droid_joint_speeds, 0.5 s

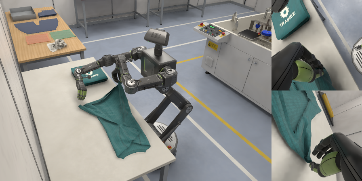R joints 71 29 -67 45 -57 68 73, 642 -159 70, 36 29 -89, -20 95 23, 16, tips 15 31 124, 21 63 125, 4 62 125, -13 63 122, -28 65 109. L joints 88 -1 -77 103 82 -89 20, 308 -119 169, 0 36 -93, -13 93 35, 0, tips 16 -36 126, 22 -49 125, 4 -51 126, -13 -47 122, -27 -49 109. Torso joints 373. Base. Camera 988 1420 1274, -39 -72 -58, -89 46 2

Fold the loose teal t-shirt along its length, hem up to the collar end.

[0.23, 0.07, -0.19, 0.35, -0.20, 0.12, 0.36, 0.83, 0.000, 0.000, 0.000, 0.000, 0.000, 0.000, 0.000, 0.000, 0.000, 0.000, 0.000, 0.000, 0.000, 0.000, 0.000, 0.00, 0.00, 0.00, 0.00, 0.00, 0.00, 0.00, 1.00, 0.000, 0.000, 0.000, 0.000, 0.000, 0.000, 0.000, 0.000, 0.000, 0.000, 0.000, 0.000, 0.000, 0.000, 0.000, 0.000, 0.000, 0.000, 0.000]
